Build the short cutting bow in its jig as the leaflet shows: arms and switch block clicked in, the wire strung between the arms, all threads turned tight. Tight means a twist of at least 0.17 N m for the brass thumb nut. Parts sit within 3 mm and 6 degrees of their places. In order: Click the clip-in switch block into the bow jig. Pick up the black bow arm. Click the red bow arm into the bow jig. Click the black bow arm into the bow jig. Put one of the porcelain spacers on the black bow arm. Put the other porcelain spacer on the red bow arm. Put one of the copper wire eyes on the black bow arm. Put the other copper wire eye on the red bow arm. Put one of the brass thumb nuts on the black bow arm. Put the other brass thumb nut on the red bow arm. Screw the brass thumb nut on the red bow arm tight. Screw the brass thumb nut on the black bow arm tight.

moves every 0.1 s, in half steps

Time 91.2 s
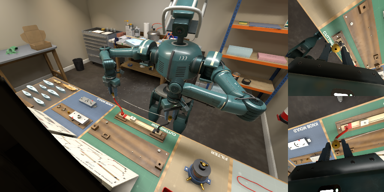C538 R449633426500600500583500445034e427587498 L536633373499600500404499473034e607586347

R500500500500500500466 L500500500500500500466
hold
hold
hold
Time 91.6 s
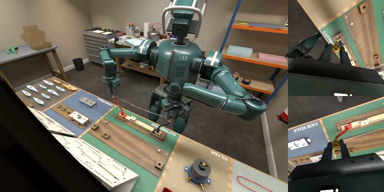C538 R449633426500600500583500445024e427587498 L537633373499600500404499473024e607586347

hold
hold
R500500500500544500500 L500500500500544500500
R500500500500586500500 L500500500500588500500
R500500500500602500500 L500500500500606500500
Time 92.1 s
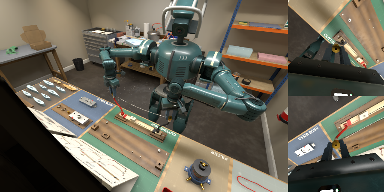C538 R449633426500600500563500422024e427587498 L537633373499600500400499504024e607586347

R500500500500604500500 L500500500500606500500
R500500500500604500500 L500500500500606500500
R500500500498604499500 L500500500500606500500
R500500500498604499500 L498500499499608502500
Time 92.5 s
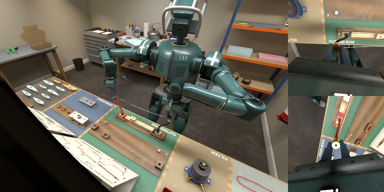C538 R449633426500600500491500400024e427588498 L537633373499600500432499573024e607587347

R500500500498604499500 L498500499499608502500e503492499
R501500498498604499500e499492502 L498500499499606502500
R501500498498604499500 L497500501499606502500
R501500498498606499500 L497500501499606502500
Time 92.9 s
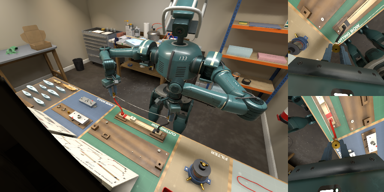C538 R449633426500600500424500434024e427587498 L537633373500600500504500600024e607586346

R500500500498604499500 L497500501499606502500
R500500500498604499500 L497500501499608502500
R500500500498604499500 L497500501499608502500
R501500498500604500500 L497500501499606502500
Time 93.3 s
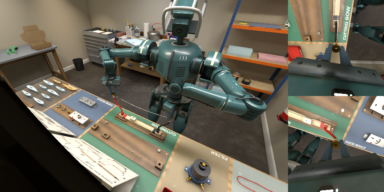C538 R449633426500600500400500506024e427587498 L537633373500600500574500568024e607586346

R501500498500604500500 L497500501499606502500e503492499
R500500500498604499500 L497500501499608502500
R500500500498606499500 L497500501501608503500
R500500500498606499500 L499500502501608503500
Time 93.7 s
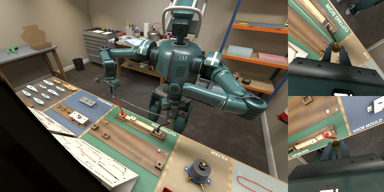C538 R449633426500600500432500573024e428588498 L537633373500600500600500496024e607585346

R500500500501600498500 L499500502499602502500
R500500500501576498500 L499500502499580502500
R500500500500552500500 L498502499500554500500
R500500500500540500500 L498502499500538500500
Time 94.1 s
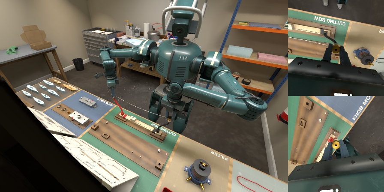C538 R449633426500600500481500598022e428588498 L537633373499600500581500441023e607585346

R500500500500538500500 L498502499500534500500
R500500500500492500500 L500500500500492500500
hold
L498500499500488500500
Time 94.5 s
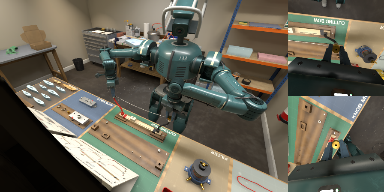C538 R449633426500600500486500599022e428588498 L537633373500600500579500439022e607585346

L498500499
hold
L500500500500506500500
L500500500500532500500
L500500500500550500500
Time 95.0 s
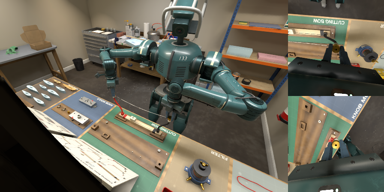C538 R449633426500600500485500599022e428588498 L537633373500600500577500436022e607585346

L500500500500536500500
hold
hold
R500500500500498500528 L499500502500504500528
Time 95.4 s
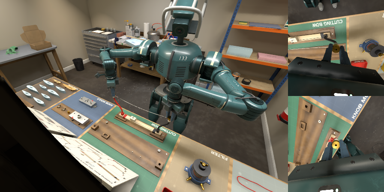C538 R449633426500600500485500599022e428588498 L537633373500600500563500422022e607586346

hold
hold
hold
hold
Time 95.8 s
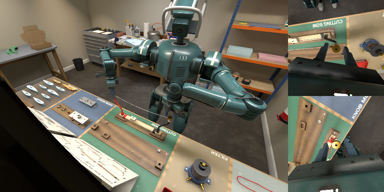C538 R449633426500600500484500599050e428588498 L537633373500600500562500421050e607586346

hold
hold
R500484500500492500500 L500484500500492500500
R500464500500482500500 L501464498500482500500
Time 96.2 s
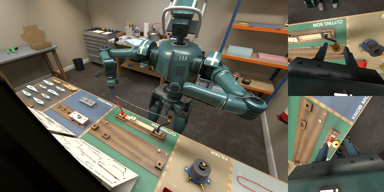C538 R449632426500600500482500598050e427588498 L537632373500600500563500423050e607585346

R500446500500472500500 L501446498500474500500
R500436500500468500500 L500436500500468500500
R500440500500470500500 L500440500500470500500
R500452500500476500500 L500452500500476500500
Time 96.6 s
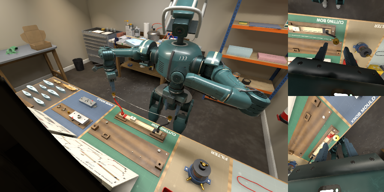C538 R449619426500600500462500592050e427586496 L537619373499600500578501438050e606579346

R498470499500486500500 L500470500500484500500
R498488499500494500500
hold
hold
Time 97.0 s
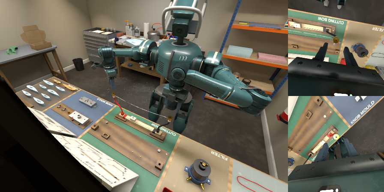C538 R449615426500600500455500589050e427585495 L537616373499600500582501443050e605577346

L500500500
hold
hold
hold
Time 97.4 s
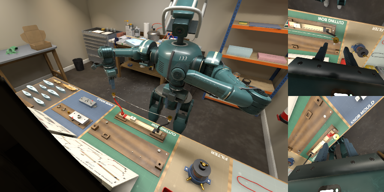C538 R449616426500600500455500589050e427585495 L537616373499600500582501443050e605577346

hold
hold
hold
hold
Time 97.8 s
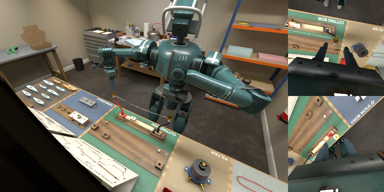C538 R449616426500600500455500589050e427585495 L537616373499600500582501443050e605577346

done
